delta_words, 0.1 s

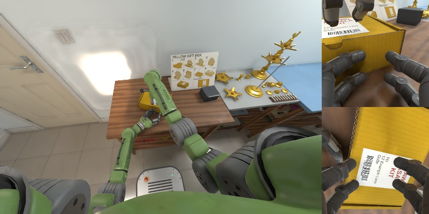R -43 620 506, 0 97 23, -4 -23 97, 52, tips 18 -34 147, 18 34 147, -18 34 147, -18 -34 147. L -29 699 429, 66 19 73, 74 0 -67, 27, tips 18 21 147, 18 -22 147, -18 -21 147, -18 21 147. Base. Head -8 55. Camera 1515, 0 82 57, 100 0 0

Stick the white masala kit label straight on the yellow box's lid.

R right 9 away 40 tipaway 9 cw 8 tipright 1 close 23t500512500i500488500m500488500r500513500 L right 1 away 2 open 1i500499500m500499499r500499500 B500500500
